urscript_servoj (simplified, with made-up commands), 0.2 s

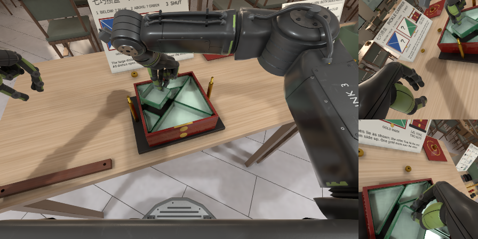R joints 101 -1 -95 82 73 -101 110, 484 61 136, -11 0 -99, 86 -50 -10, 0, tips 15 39 124, 25 52 126, 7 53 125, -10 43 56, -22 42 51. L joints 109 94 -82 122 98 -76 8, 370 368 224, 0 0 -100, -93 37 0, 19, tips 15 -30 124, 24 -64 125, 7 -64 126, -10 -40 66, -22 -39 60. Torso joints 361. Base. Head 0 55. Camera 94 4 499, 57 0 -82, 0 -100 0
right: servoj([1.7580, -0.0246, -1.6572, 1.4382, 1.2745, -1.7579, 1.9199])
right: rq_move(255)
right: set_thumb([0.015, 0.039, 0.124])
right: set_index([0.025, 0.052, 0.126])
right: set_middle([0.007, 0.053, 0.125])
right: set_ring([-0.010, 0.043, 0.056])
right: set_little([-0.022, 0.042, 0.051])
left: servoj([1.8988, 1.6397, -1.4337, 2.1225, 1.7178, -1.3343, 0.1407])
left: rq_move(206)
left: set_thumb([0.015, -0.030, 0.124])
left: set_index([0.024, -0.064, 0.125])
left: set_middle([0.007, -0.064, 0.126])
left: set_ring([-0.010, -0.040, 0.066])
left: set_little([-0.022, -0.039, 0.060])
set_torso([0.361])
set_base([0.000, 0.000, 0.0000])
set_head([-0.0004, 0.9606])

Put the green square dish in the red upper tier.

right: servoj([1.7472, -0.0247, -1.6508, 1.4382, 1.2641, -1.7642, 1.9258])
right: set_thumb([0.017, 0.058, 0.117])
right: set_index([0.022, 0.043, 0.123])
right: set_middle([0.006, 0.045, 0.121])
right: set_ring([-0.011, 0.042, 0.056])
right: set_little([-0.021, 0.042, 0.051])
left: servoj([1.8978, 1.6411, -1.4350, 2.1231, 1.7172, -1.3324, 0.1401])
left: set_little([-0.021, -0.039, 0.059])
set_base([0.000, 0.000, 0.0001])
